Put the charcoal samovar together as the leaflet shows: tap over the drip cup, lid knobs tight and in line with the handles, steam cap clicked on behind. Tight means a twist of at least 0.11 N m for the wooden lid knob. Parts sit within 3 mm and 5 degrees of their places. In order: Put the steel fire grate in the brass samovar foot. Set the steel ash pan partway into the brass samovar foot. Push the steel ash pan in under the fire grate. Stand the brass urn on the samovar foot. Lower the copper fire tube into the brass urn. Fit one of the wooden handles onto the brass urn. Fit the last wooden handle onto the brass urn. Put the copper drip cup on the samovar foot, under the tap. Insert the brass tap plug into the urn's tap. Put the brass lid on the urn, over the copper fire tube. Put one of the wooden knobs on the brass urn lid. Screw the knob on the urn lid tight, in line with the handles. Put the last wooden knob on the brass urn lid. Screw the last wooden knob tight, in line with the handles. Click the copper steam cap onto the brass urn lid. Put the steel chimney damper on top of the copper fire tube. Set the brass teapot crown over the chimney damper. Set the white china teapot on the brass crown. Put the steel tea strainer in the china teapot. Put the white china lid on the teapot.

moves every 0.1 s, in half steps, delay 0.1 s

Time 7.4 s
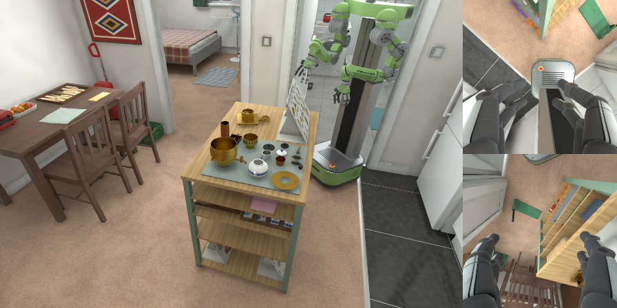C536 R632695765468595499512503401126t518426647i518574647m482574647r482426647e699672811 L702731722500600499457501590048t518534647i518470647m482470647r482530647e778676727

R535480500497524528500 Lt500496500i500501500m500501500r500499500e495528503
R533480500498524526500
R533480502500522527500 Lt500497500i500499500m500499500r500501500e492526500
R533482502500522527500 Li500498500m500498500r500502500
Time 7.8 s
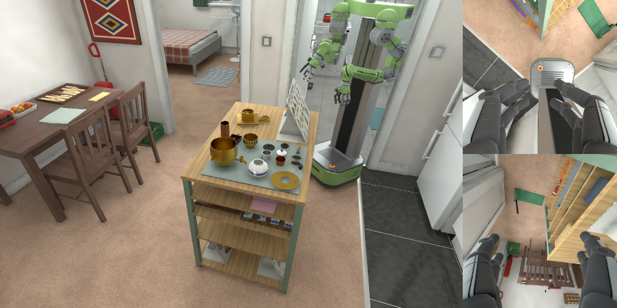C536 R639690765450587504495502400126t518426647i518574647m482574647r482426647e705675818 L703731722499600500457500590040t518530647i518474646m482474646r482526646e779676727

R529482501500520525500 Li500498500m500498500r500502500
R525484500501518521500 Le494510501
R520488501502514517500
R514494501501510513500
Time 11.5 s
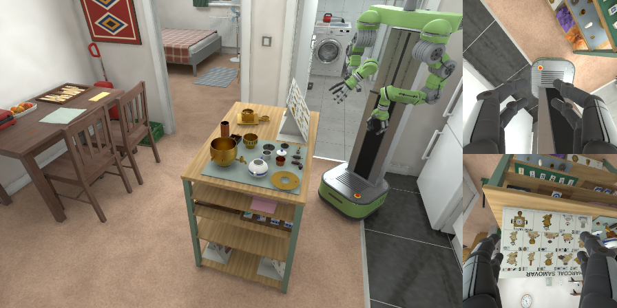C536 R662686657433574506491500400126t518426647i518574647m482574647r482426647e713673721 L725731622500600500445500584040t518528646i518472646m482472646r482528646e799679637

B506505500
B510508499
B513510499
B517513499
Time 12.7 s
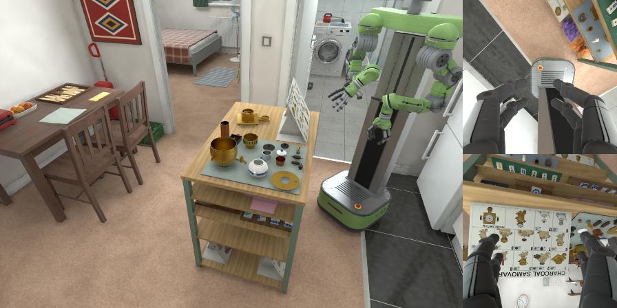C536 R651686625433574507490500401126t518426647i518574647m482574647r482426647e702673688 L713731589500600500446500584040t518528646i518472646m482472646r482528646e788679603

B545535498
B547537498
B549538498
B552540498
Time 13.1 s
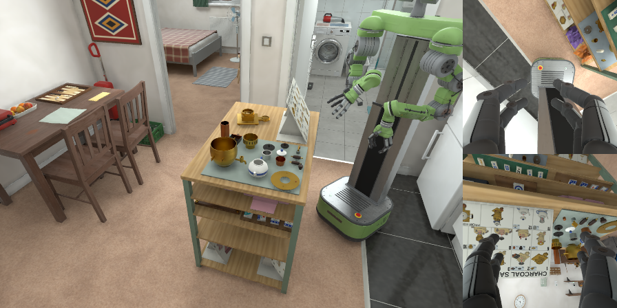C536 R644686605433574507489500401126t518426647i518574647m482574647r482426647e696673672 L706731569500600500446500584040t518528646i518472646m482472646r482528646e782679586

B554542498
B555544497
B557545497
B559545497
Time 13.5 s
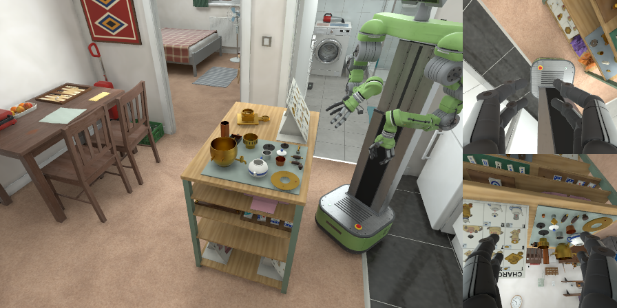C536 R634686579433574508489500401126t518426647i518574647m482574647r482426647e687673646 L696731542500600500447500585040t518528646i518472646m482472646r482528646e772679560

B560547498
B561548498
B561548498
B562548497
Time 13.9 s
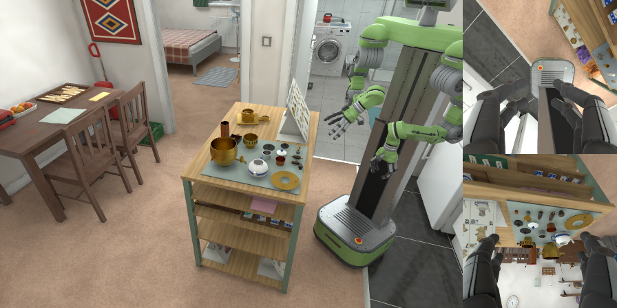C536 R623686550433574508488500401126t518426647i518574647m482574647r482426647e677673617 L685731513500600500447500585040t518528646i518472646m482472646r482528646e761679530

B563549497
B564550497
B563550497
B563549497
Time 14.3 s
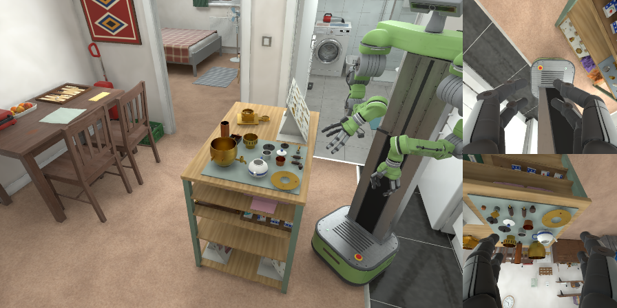C536 R610686516434574509487500401126t518426647i518574647m482574647r482426647e663673579 L671731478500600500448500585040t518528646i518472646m482472646r482528646e746679491

B563549498
B563549498
B561548497
B560546497
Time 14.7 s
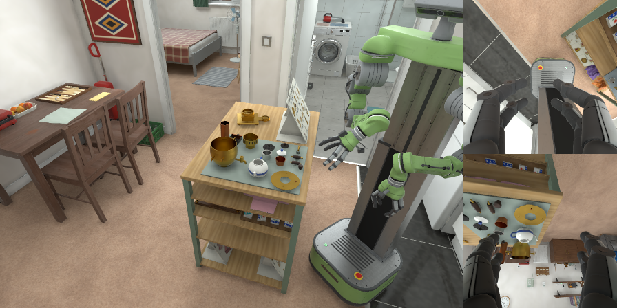C536 R600686490434574509486500401126t518426647i518574647m482574647r482426647e654673556 L661731452500600500449500586040t518528646i518472646m482472646r482528646e737679468

B560546497
B558546498
B556544498
B554543498
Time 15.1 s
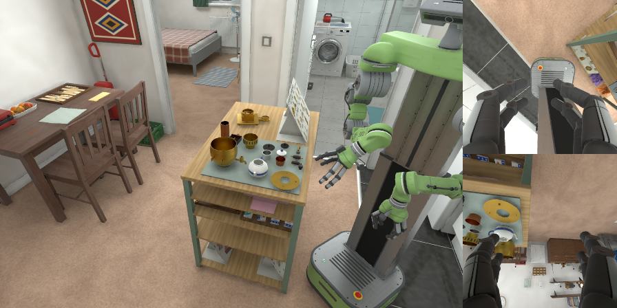C536 R588686462434574510486500401126t518426647i518574647m482574647r482426647e644673527 L649731423500600500449500586040t518528646i518472646m482472646r482528646e726679438

B553541498
B551540498
B548537498
B546536498
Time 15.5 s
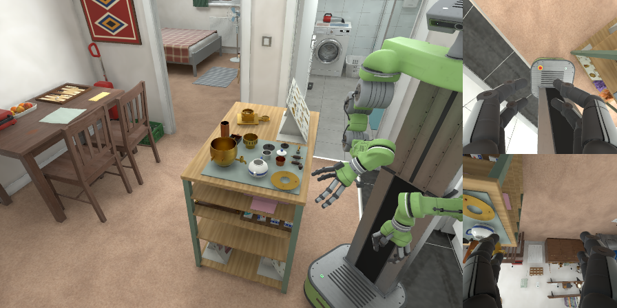C536 R578686437434574510485500401126t518426647i518574647m482574647r482426647e634673501 L639731398500600500450500586040t518528646i518472646m482472646r482528646e715679412

B543534498
B541532498
B537529498
B535527498
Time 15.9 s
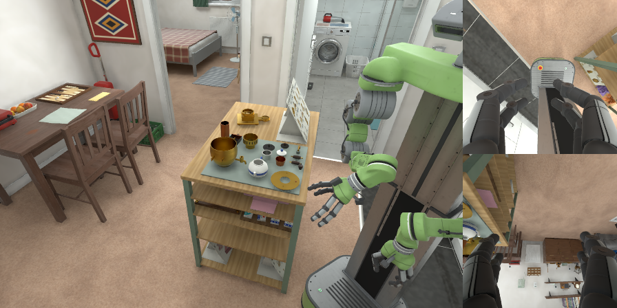C536 R569686414434574511484500401126t518426647i518574647m482574647r482426647e623673476 L629731375500600500450500587040t518528646i518472646m482472646r482528646e705679386

B531525499
B529522499
B525520499
B522517499
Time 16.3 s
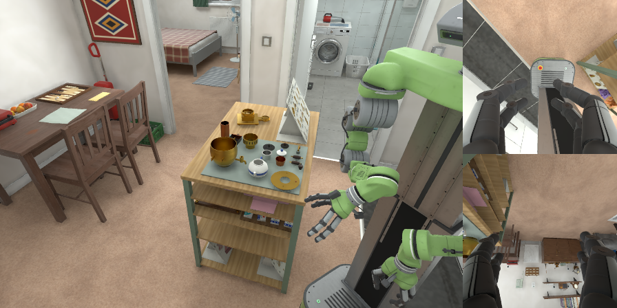C536 R563686401434574511484500401126t518426647i518574647m482574647r482426647e618673462 L623731361500600500451500587040t518528646i518472646m482472646r482528646e699679372

B518515499
B515511499
B512509499
B508506500
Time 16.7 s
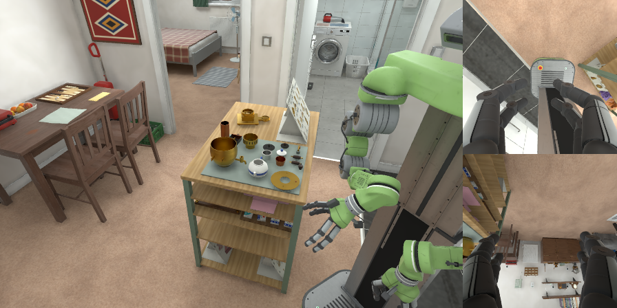C536 R560686393434574511484500401126t518426647i518574647m482574647r482426647e615673454 L620731354500600500451500587040t518528646i518472646m482472646r482528646e695679364

B504503500
hold
hold
hold
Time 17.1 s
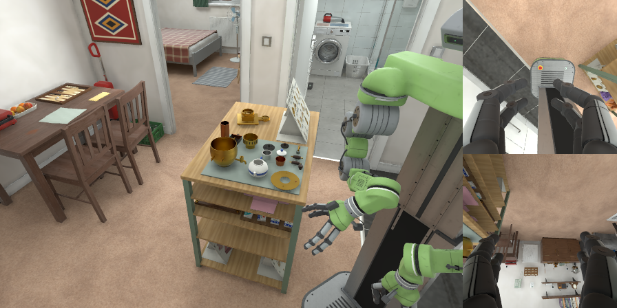C536 R559686392434574511484500401126t518426647i518574647m482574647r482426647e614673453 L619731353500600500451500587040t518528646i518472646m482472646r482528646e695679363

hold
hold
hold
hold
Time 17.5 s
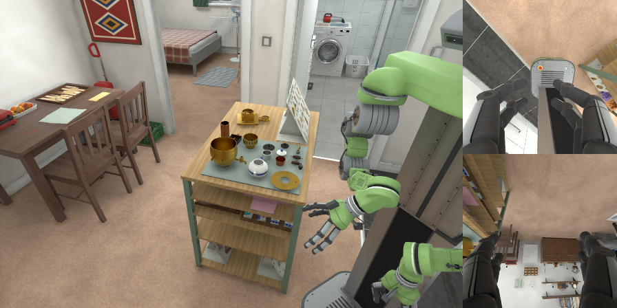C536 R559686393434574511484500401126t518426647i518574647m482574647r482426647e614673453 L619731353500600500451500587040t518528646i518472646m482472646r482528646e695679363

B503500498
B508500495
B512500493
B516501491
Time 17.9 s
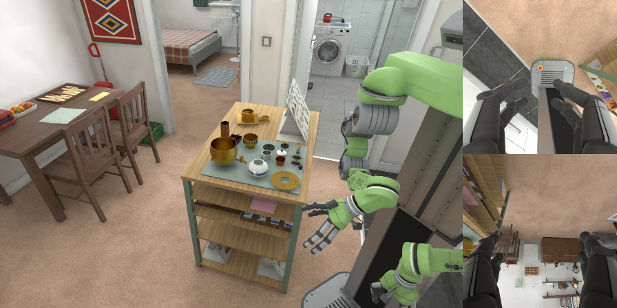C536 R558685393434574511483500401126t518426647i518574647m482574647r482426647e613673453 L618731353500600500452500588040t518528646i518472646m482472646r482528646e693679362

B519501488
B523500485
B527500483
B531500481
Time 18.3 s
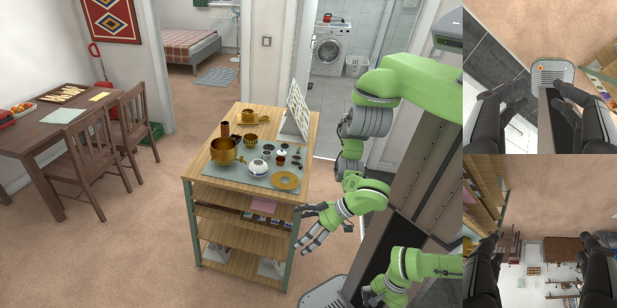C536 R549686392434574514479500402126t518426647i518574647m482574647r482426647e606673449 L606731349500600500455500590040t518528646i518472646m482472646r482528646e682679355

B535501479
B540499476
B543499474
B545500472
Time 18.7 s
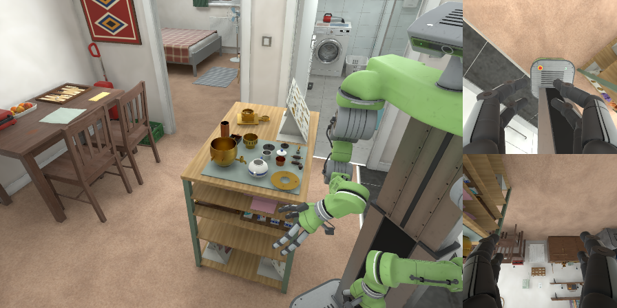C536 R535686392436574518473500404126t518426647i518574647m482574647r482426647e599673446 L590731346500600500461500592040t518528646i518472646m482472646r482528646e671678349

B547501471
B550501469
B553501467
B556501465
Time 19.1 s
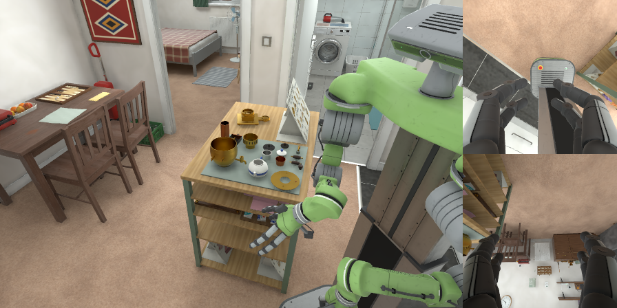C536 R516685391437574524464500407126t518426647i518574647m482574647r482426647e580673440 L566731341499600500470499595040t518528646i518472646m482472646r482528646e641679335

B558500463
B561499462
B564499461
B566500460
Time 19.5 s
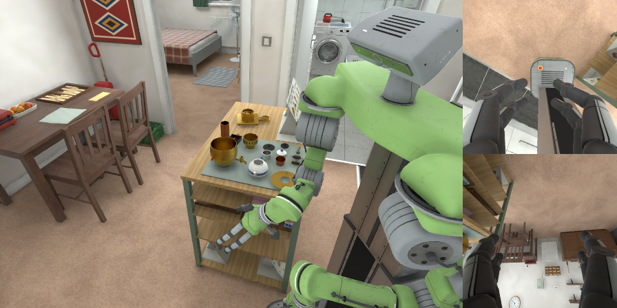C536 R491686395440574531454500411126t518426647i518574647m482574647r482426647e562673436 L536731339500600500480500598040t518528646i518472646m482472646r482528646e611679326

B567500458
B568500457
B570499456
B571499456
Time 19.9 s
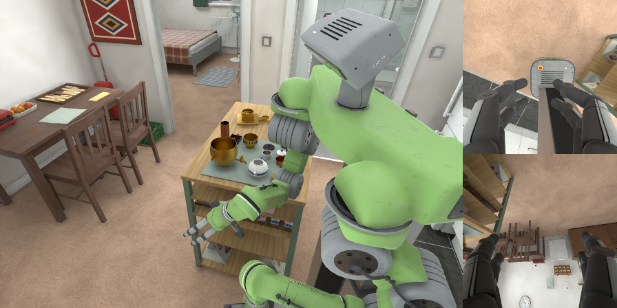C536 R469686401444574537445500417126t518426647i518574647m482574647r482426647e546673434 L508731340500600500491500600040t518528646i518472646m482472646r482528646e585679320

B573499455
B573500455
B573499455
B573499455
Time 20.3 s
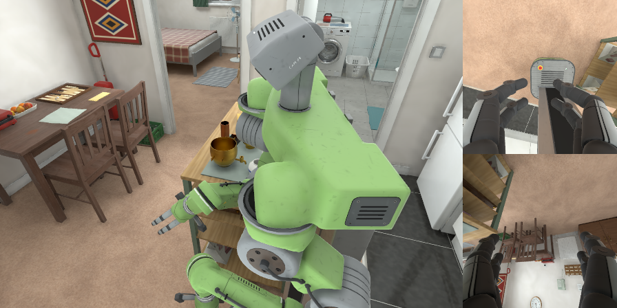C536 R442686411449574544435500424126t518426647i518574647m482574647r482426647e524673434 L473731346500600500504500600040t518528646i518472646m482472646r482528646e548679316

B574499454
B574500454
B573500455
B572499456
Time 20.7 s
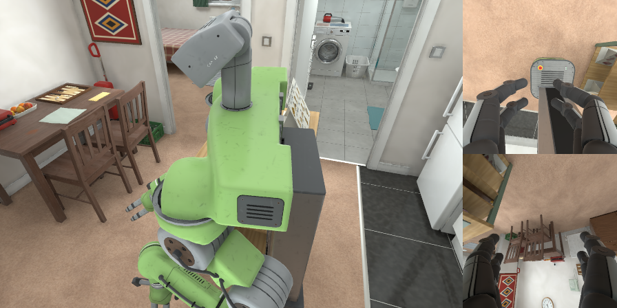C536 R417686425455574550425500433126t518426647i518574647m482574647r482426647e501673437 L439731356500600500517500599040t518528646i518472646m482472646r482528646e509679316

B571499456
B570499456
B569500457
B568500458
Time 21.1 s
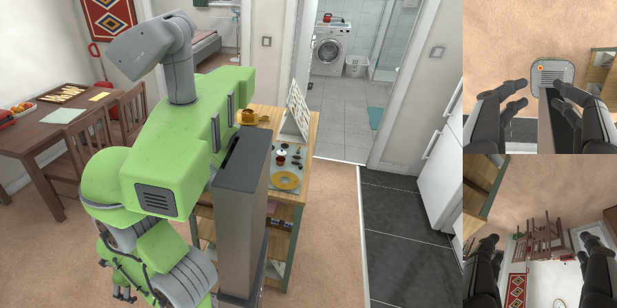C536 R395686441462574555418500443126t518426647i518574647m482574647r482426647e480673443 L408731370500600500529500596040t518528646i518472646m482472646r482528646e472679322

B565500460
B564499461
B562500462
B559500463
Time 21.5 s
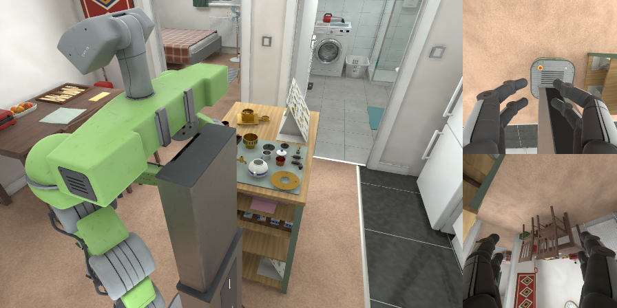C536 R374686460470574560411500454126t518426647i518574647m482574647r482426647e456673452 L378731389500600500541500591040t518528646i518472646m482472646r482528646e431679334

B557500464
B554500466
B551500468
B548500470
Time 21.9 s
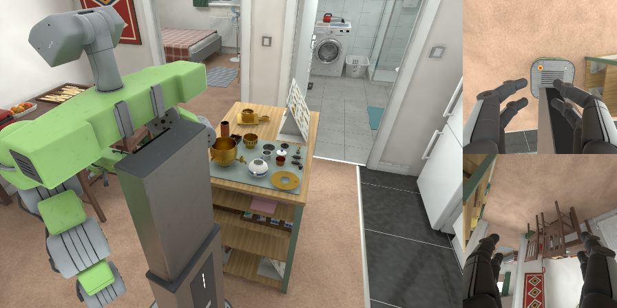C536 R362686475475574562407500462126t518426647i518574647m482574647r482426647e445673459 L360731403500600500549500587040t518528646i518472646m482472646r482528646e411679342

B546500472
B542501474
B539500476
B535500478
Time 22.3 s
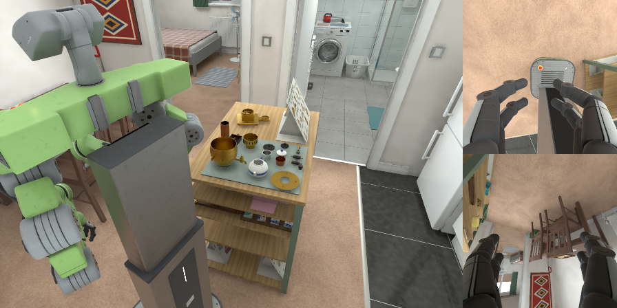C536 R351686491480574564404500471126t518426647i518574647m482574647r482426647e430673468 L342731419500600500556500583040t518528646i518472646m482472646r482528646e385679356

B532500481
B527501483
B524501485
B520501488
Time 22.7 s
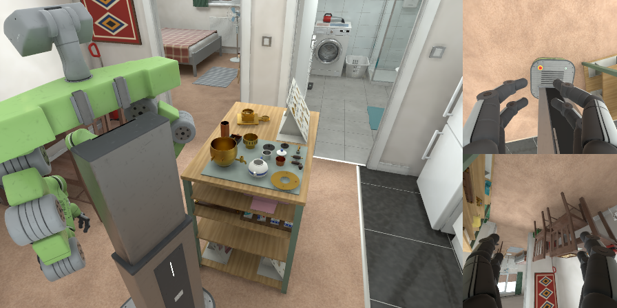C536 R346686499483574565403500475126t518426647i518574647m482574647r482426647e425673473 L334731428500600500560500580040t518528646i518472646m482472646r482528646e375679362

B516500490
B512500493
B508500495
hold
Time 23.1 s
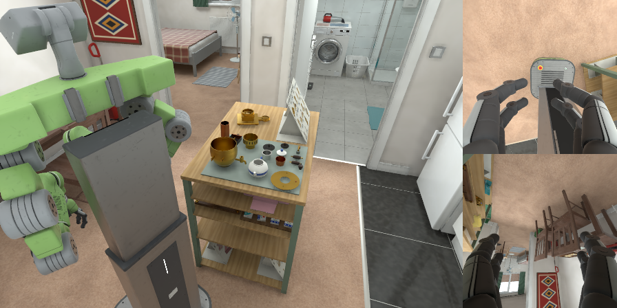C536 R343686504485574565403500478126t518426647i518574647m482574647r482426647e420673476 L329731434500600500562500578040t518528646i518472646m482472646r482528646e368679367

hold
hold
hold
hold
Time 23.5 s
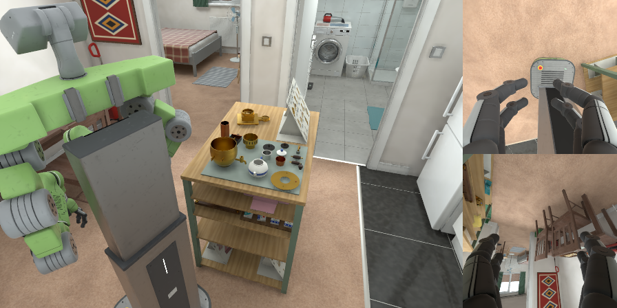C536 R343686504485574565402500478126t518426647i518574647m482574647r482426647e420673476 L329731434500600500562500578040t518528646i518472646m482472646r482528646e367679368

hold
hold
B501500499
B504500496
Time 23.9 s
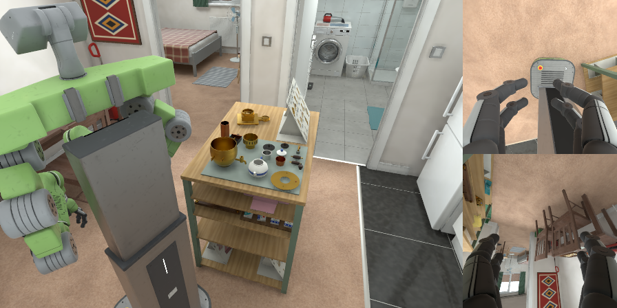C536 R343686504485574565402500478126t518426647i518574647m482574647r482426647e420673476 L329731434500600500562500578040t518528646i518472646m482472646r482528646e367679368

B509500492
B513500489
B518500485
B522501481
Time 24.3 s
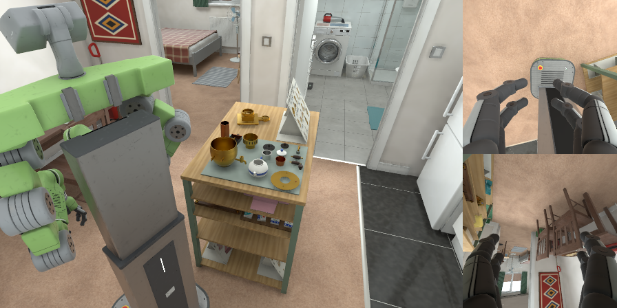C536 R342686509487574566402500481126t518426647i518574647m482574647r482426647e418673479 L326731439500600500565500576040t518528646i518472646m482472646r482528646e361679372

B526501477
B529500474
B534500471
B538500467
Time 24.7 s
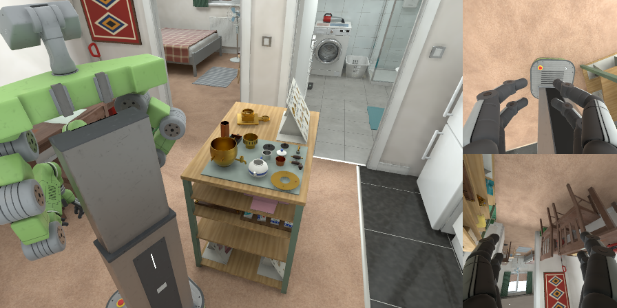C536 R339686518491574567401500487126t518426647i518574647m482574647r482426647e414673483 L319731449500600500569500572040t518528646i518472646m482472646r482528646e352679379

B541500463
B544499460
B548499458
B551499455
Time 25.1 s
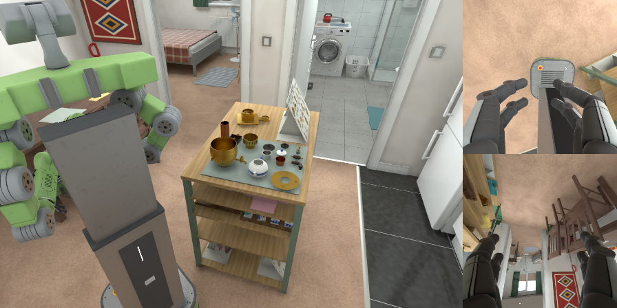C536 R336686535498574567400500498126t518426647i518574647m482574647r482426647e407673491 L309731469500600500576500564040t518528646i518472646m482472646r482528646e335679394

B554499452
B557499450
B560499448
B562499446
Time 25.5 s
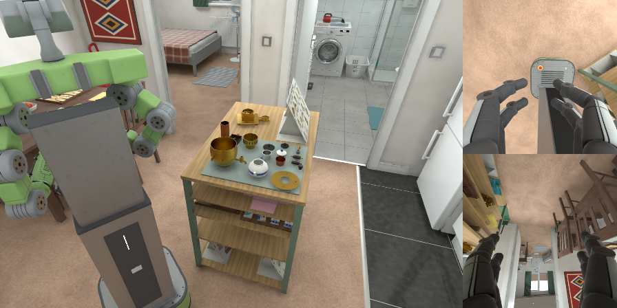C536 R335686560509574567401500513126t518426647i518574647m482574647r482426647e398673507 L297731499500600500586500552040t518528646i518472646m482472646r482528646e310679424

B564498443
B566498442
B568498440
B569498439
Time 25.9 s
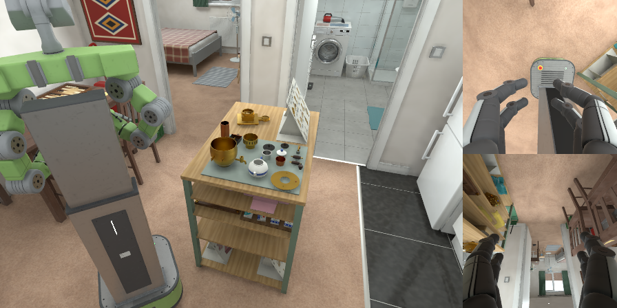C536 R338686583518574565404500527126t518426647i518574647m482574647r482426647e393673519 L292731528500600500592500539040t518528646i518472646m482472646r482528646e295679447

B571498437
B572498437
B572498436
B572497436
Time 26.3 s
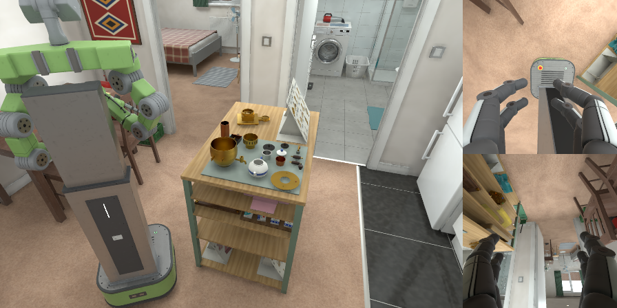C536 R345686610530574560410500544126t518426647i518574647m482574647r482426647e388673538 L290731564500600500598500522040t518528646i518472646m482472646r482528646e280679485

B574497435
B573498436
B573498436
B572498436
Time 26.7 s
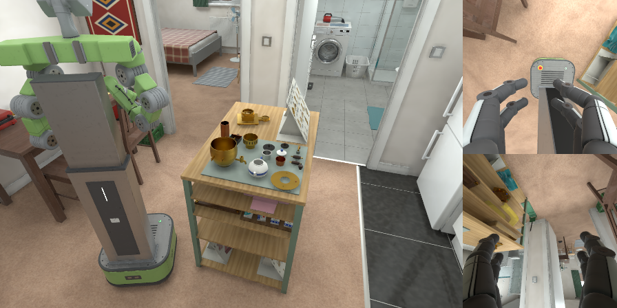C536 R358686637540574554420500560126t518426647i518574647m482574647r482426647e387673557 L296731602500600500600500503040t518528646i518472646m482472646r482528646e271679525

B571497437
B570498438
B569498439
B568498440
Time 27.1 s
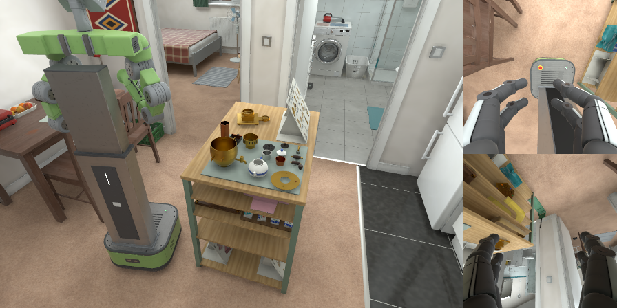C536 R375686660549574546432500573126t518426647i518574647m482574647r482426647e390673577 L308731637500600500599500485040t518528646i518472646m482472646r482528646e269679566

B566498442
B563499444
B562499445
B559498448
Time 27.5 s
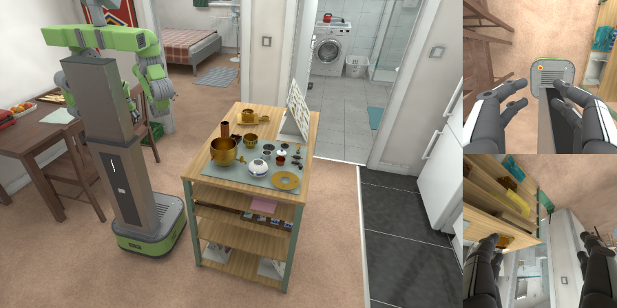C536 R395686678556574537445500584126t518426647i518574647m482574647r482426647e395673594 L324731666500600500595500469040t518528646i518472646m482472646r482528646e274679603

B557499450
B553499453
B551499455
B547499459
